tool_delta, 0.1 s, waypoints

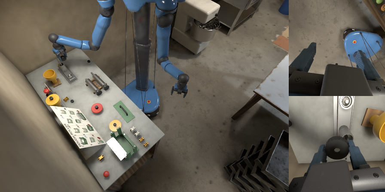R -741 1162 1099, -6 100 -1, -59 -4 -81, 52. L 298 1206 732, 0 100 0, -97 0 26, 94. Base. Camera 1380, 1 86 51, 100 -1 0

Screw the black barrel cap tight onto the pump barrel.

R475536507503507437491 L501500499 B500500500
